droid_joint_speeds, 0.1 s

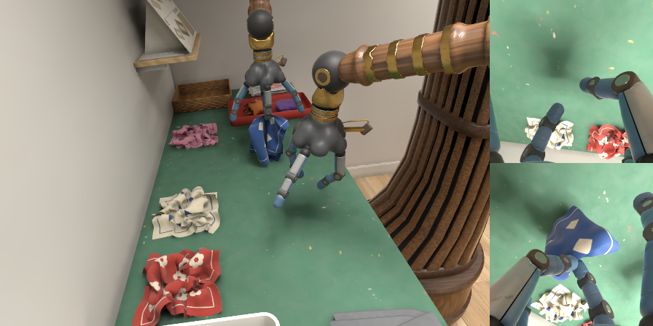R joints 20 87 -112 101 82 -70 -8, 603 24 199, 0 0 -100, -2 100 0, 0, tips 0 -1 172, 116 0 177, 0 13 181, -116 0 177. L joints 79 79 -116 119 66 -64 2, 538 371 159, 12 -12 -98, -70 69 -17, 40, tips 0 30 179, 146 0 158, 0 -30 179, -146 0 158. Torso joints 478. Base. Camera 705 1048 644, -1 -85 -52, -99 7 -10

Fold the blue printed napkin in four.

[0.01, 0.02, 0.04, 0.02, 0.02, -0.03, 0.00, 1.00, 0.000, 0.000, 0.000, 0.000, 0.000, 0.000, 0.000, 0.000, 0.000, 0.000, 0.000, 0.000, 0.00, 0.00, 0.00, 0.00, 0.00, 0.00, 0.00, 0.79, 0.000, 0.000, 0.000, 0.000, 0.000, 0.000, 0.000, 0.000, 0.000, 0.000, 0.000, 0.000, -0.001, 0.000, 0.000, 0.00]
